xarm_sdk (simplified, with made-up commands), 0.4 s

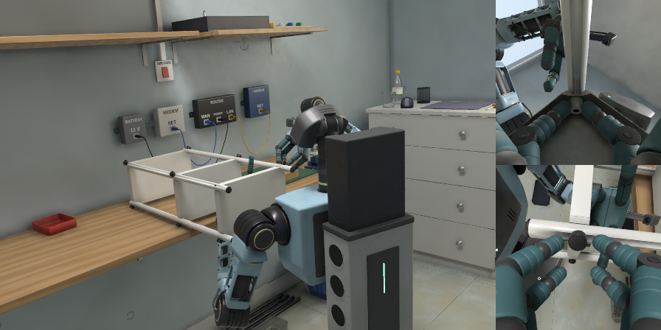R 308 -19 982, -16 63 -76, 93 34 9, 26, tips 18 -21 131, 19 21 131, -19 21 131, -19 -21 131. L 314 33 960, -21 -70 68, -19 71 68, 112, tips 19 92 115, 19 -92 115, -19 -14 131, -19 10 131. Base. Camera -992 760 1346, 87 -43 -23, -45 -89 -8
right.set_servo_cartesian([308.4, -18.9, 982.2, 173.1, -39.7, 114.6])
right.set_gripper_position(200)
right.move_thumb(18.3, -21.0, 130.9)
right.move_index(18.6, 21.4, 131.1)
right.move_middle(-18.6, 20.8, 131.2)
right.move_ring(-18.6, -20.7, 131.4)
left.set_servo_cartesian([314.4, 33.2, 960.0, 44.8, -16.2, -0.6])
left.set_gripper_position(850)
left.move_thumb(19.0, 92.3, 115.0)
left.move_index(18.6, -91.7, 115.2)
left.move_middle(-18.6, -14.3, 131.2)
left.move_ring(-18.6, 9.9, 131.0)
base.move(0.0, 0.0, 0.0)

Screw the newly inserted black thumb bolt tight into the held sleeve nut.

right.set_servo_cartesian([319.9, -8.1, 987.0, 139.9, -17.1, 169.7])
right.set_gripper_position(199)
right.move_thumb(18.3, -21.0, 131.0)
right.move_index(18.6, 21.4, 131.2)
right.move_middle(-18.6, 20.1, 130.6)
right.move_ring(-18.6, -20.1, 130.8)
left.set_servo_cartesian([314.4, 33.1, 960.1, 44.7, -16.2, -0.6])
left.move_index(18.6, -91.8, 115.0)
left.move_middle(-18.6, -2.7, 126.8)
left.move_ring(-18.6, -2.5, 125.3)
base.move(0.1, -0.1, 0.0)
